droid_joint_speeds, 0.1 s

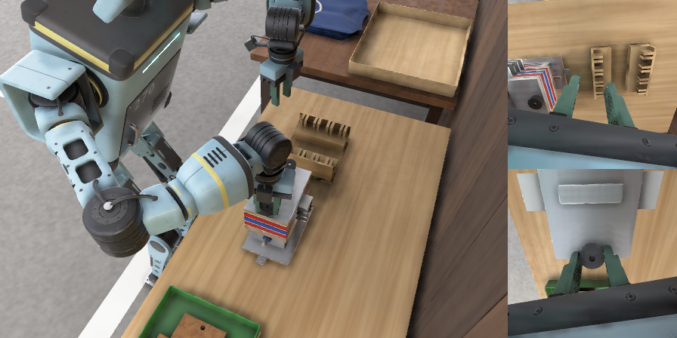R joints 109 40 -85 100 -92 94 -40, 504 -191 190, 0 -1 -100, 98 19 -1, 31. L joints 125 30 -90 110 102 -92 63, 428 94 272, 1 0 -100, 31 95 0, 36. Torso joints 441. Base. Camera 714 -720 1005, -27 59 -77, 92 39 -2

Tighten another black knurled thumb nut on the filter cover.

[0.05, 0.00, -0.14, -0.04, 0.03, -0.07, 2.03, 0.80, -0.04, 0.00, -0.02, -0.01, -0.02, 0.02, -0.01, 0.68, 0.010, 0.000, 0.000, 0.00]
